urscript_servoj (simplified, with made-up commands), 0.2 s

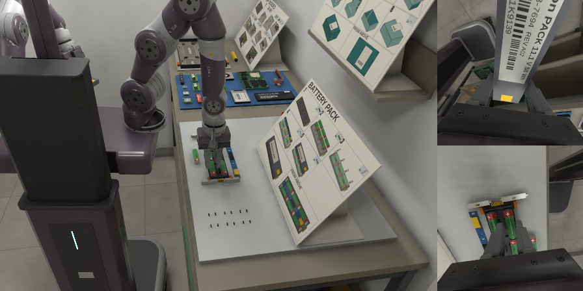R joints 107 19 8 148 -12 4 -103, -4 -395 52, -2 0 -100, -14 99 0, 24. L joints 2 32 22 82 22 55 -132, 472 131 87, -15 -31 -94, 90 -43 0, 59. Torso joints 686. Base. Camera -861 -362 781, 79 -4 -61, -3 -100 4
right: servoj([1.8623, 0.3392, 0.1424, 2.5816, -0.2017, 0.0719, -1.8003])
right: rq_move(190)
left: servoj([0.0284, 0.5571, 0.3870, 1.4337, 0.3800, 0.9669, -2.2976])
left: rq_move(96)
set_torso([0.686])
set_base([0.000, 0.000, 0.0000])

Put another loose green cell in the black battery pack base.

right: servoj([1.8631, 0.2941, 0.1356, 2.5783, -0.0689, 0.1304, -1.9346])
left: servoj([0.0276, 0.5565, 0.3870, 1.4342, 0.3796, 0.9667, -2.2966])
left: rq_move(123)
set_base([0.000, 0.000, -0.0001])
